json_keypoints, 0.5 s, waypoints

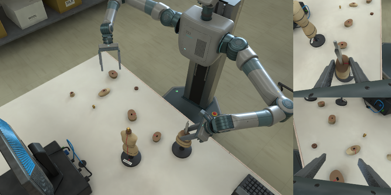R 493 -399 853, 42 47 -78, 75 -66 0, 108. L 620 285 897, 16 -59 -79, -97 -26 0, 48. Base. Camera 1288 579 2048, -49 -41 -77, -65 76 0
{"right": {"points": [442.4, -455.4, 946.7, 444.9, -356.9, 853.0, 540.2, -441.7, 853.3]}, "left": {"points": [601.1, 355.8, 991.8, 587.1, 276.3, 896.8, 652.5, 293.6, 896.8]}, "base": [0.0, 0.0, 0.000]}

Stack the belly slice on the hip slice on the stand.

{"right": {"points": [442.5, -455.5, 946.6, 444.9, -356.9, 853.0, 540.2, -441.7, 853.1]}, "left": {"points": [600.9, 355.7, 977.1, 592.0, 277.7, 881.9, 647.6, 292.4, 881.9]}, "base": [0.0, -0.2, 0.000]}
